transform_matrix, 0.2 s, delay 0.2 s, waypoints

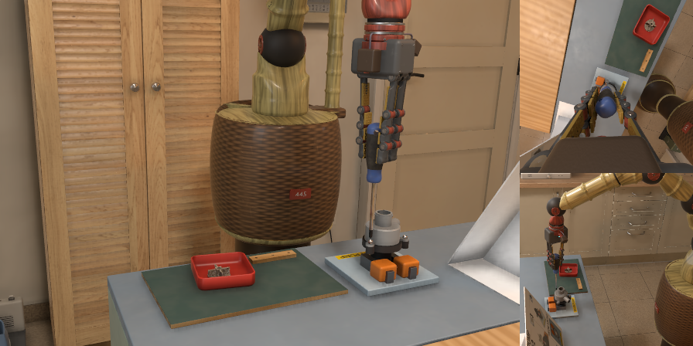R 699 -79 245, 1 -1 -100, -90 -43 -1, 32. Base. Camera 1520 -568 445, -91 32 -26, 32 95 2
matrix: 0.427 -0.904 0.013 0.699 -0.904 -0.427 -0.007 -0.079 0.012 -0.009 -1.000 0.245; gripper: 0.032
base: 0.000 0.000 0.000

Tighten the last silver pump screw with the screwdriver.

matrix: 0.984 -0.175 0.011 0.701 -0.175 -0.984 0.007 -0.077 0.010 -0.008 -1.000 0.245; gripper: 0.021
base: 0.001 -0.001 0.000
